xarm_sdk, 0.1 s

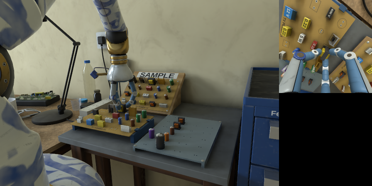R 587 179 53, 0 1 -100, 100 1 0, 23, tips 0 -20 146, 17 9 146, -16 9 146. Base. Camera -13 -245 277, 84 49 -24, 49 -87 -5
arm.set_servo_cartesian([587.1, 179.1, 52.6, -180.0, -0.4, 90.7])
arm.set_gripper_position(136)
arm.move_thumb(0.0, -20.1, 146.2)
arm.move_index(16.7, 9.3, 145.5)
arm.move_middle(-16.5, 9.5, 145.6)
base.move(0.0, 0.0, 0.0)

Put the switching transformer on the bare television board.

arm.set_servo_cartesian([587.4, 179.3, 49.1, -180.0, -0.4, 90.7])
arm.set_gripper_position(47)
arm.move_thumb(0.0, -11.5, 142.6)
arm.move_index(9.5, 2.7, 141.6)
arm.move_middle(-9.5, 2.6, 141.6)
base.move(0.1, 0.0, 0.0)
